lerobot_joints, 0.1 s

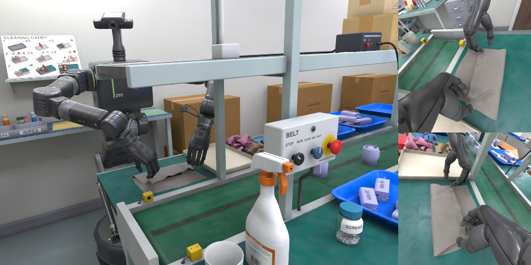R joints 86 29 -97 69 109 -55 -13, 550 -95 55, -34 3 -94, 61 77 -20, 26, tips 15 26 125, 21 67 125, 4 67 125, -13 68 121, -28 69 109. L joints 93 29 -110 71 115 -48 -9, 555 103 54, -34 -3 -94, -68 70 22, 26, tips 15 -26 124, 21 -68 125, 4 -67 125, -13 -68 122, -27 -70 110. Torso joints 247. Base. Camera 1483 -398 461, -83 48 -27, 51 86 -5
{"right_j1.pos": 85.8, "right_j2.pos": 29.4, "right_j3.pos": -96.7, "right_j4.pos": 69.1, "right_j5.pos": 108.5, "right_j6.pos": -55.0, "right_j7.pos": -13.0, "right_grip.pos": 27, "right_thumb_x.pos": 15.1, "right_thumb_y.pos": 25.9, "right_thumb_z.pos": 124.6, "right_index_x.pos": 21.3, "right_index_y.pos": 67.1, "right_index_z.pos": 125.4, "right_middle_x.pos": 4.0, "right_middle_y.pos": 67.1, "right_middle_z.pos": 125.0, "right_ring_x.pos": -12.7, "right_ring_y.pos": 67.9, "right_ring_z.pos": 121.5, "right_little_x.pos": -27.9, "right_little_y.pos": 69.5, "right_little_z.pos": 109.0, "left_j1.pos": 93.2, "left_j2.pos": 28.8, "left_j3.pos": -109.8, "left_j4.pos": 70.6, "left_j5.pos": 115.1, "left_j6.pos": -47.9, "left_j7.pos": -8.6, "left_grip.pos": 27, "left_thumb_x.pos": 15.0, "left_thumb_y.pos": -26.4, "left_thumb_z.pos": 124.4, "left_index_x.pos": 21.3, "left_index_y.pos": -67.5, "left_index_z.pos": 125.5, "left_middle_x.pos": 3.7, "left_middle_y.pos": -66.9, "left_middle_z.pos": 125.2, "left_ring_x.pos": -12.5, "left_ring_y.pos": -67.9, "left_ring_z.pos": 121.9, "left_little_x.pos": -27.4, "left_little_y.pos": -70.0, "left_little_z.pos": 109.6, "t1.pos": 246.6, "forward.pos": 0.0, "left.pos": 0.0, "turn_left.pos": 0.0}

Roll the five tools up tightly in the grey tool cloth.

{"right_j1.pos": 88.3, "right_j2.pos": 34.4, "right_j3.pos": -98.6, "right_j4.pos": 78.8, "right_j5.pos": 102.8, "right_j6.pos": -50.5, "right_j7.pos": -5.5, "right_grip.pos": 27, "right_thumb_x.pos": 15.0, "right_thumb_y.pos": 26.0, "right_thumb_z.pos": 124.6, "right_index_x.pos": 21.4, "right_index_y.pos": 67.1, "right_index_z.pos": 125.4, "right_middle_x.pos": 4.1, "right_middle_y.pos": 66.7, "right_middle_z.pos": 125.5, "right_ring_x.pos": -12.8, "right_ring_y.pos": 68.1, "right_ring_z.pos": 121.4, "right_little_x.pos": -27.6, "right_little_y.pos": 69.3, "right_little_z.pos": 109.0, "left_j1.pos": 97.2, "left_j2.pos": 32.4, "left_j3.pos": -113.0, "left_j4.pos": 79.5, "left_j5.pos": 108.9, "left_j6.pos": -42.5, "left_j7.pos": -0.2, "left_grip.pos": 27, "left_thumb_x.pos": 15.0, "left_thumb_y.pos": -26.2, "left_thumb_z.pos": 124.5, "left_index_x.pos": 21.2, "left_index_y.pos": -67.6, "left_index_z.pos": 125.4, "left_middle_x.pos": 3.7, "left_middle_y.pos": -66.4, "left_middle_z.pos": 125.2, "left_ring_x.pos": -12.6, "left_ring_y.pos": -68.3, "left_ring_z.pos": 121.8, "left_little_x.pos": -27.5, "left_little_y.pos": -69.4, "left_little_z.pos": 109.3, "t1.pos": 246.6, "forward.pos": 0.0, "left.pos": -0.1, "turn_left.pos": 0.0}
